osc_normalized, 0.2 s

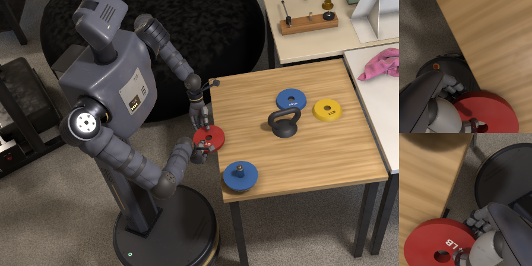R 204 205 8, -19 89 -42, 15 -40 -91, 30, tips 15 22 124, 21 64 124, 4 70 125, -12 72 121, -27 74 109. L 177 297 22, 54 -63 -56, 41 -38 83, 36, tips 15 -22 124, 21 -72 125, 4 -73 126, -12 -76 122, -27 -74 109. Base. Camera 974 -872 1640, -38 53 -76, 89 44 -14

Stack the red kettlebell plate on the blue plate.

[0.158, 0.045, 0.011, -0.154, -0.078, 0.101, 0.29, 0.000, 0.000, 0.000, 0.001, 0.032, 0.011, 0.000, 0.008, 0.003, 0.000, 0.000, 0.000, 0.000, 0.000, 0.000, 0.000, 0.000, 0.000, 0.000, 0.000, 0.000, 0.33, 0.000, 0.000, 0.000, 0.000, 0.000, 0.000, 0.006, 0.005, 0.000, -0.003, 0.010, 0.001, 0.000, 0.000, 0.000, 0.000, 0.000, 0.000]
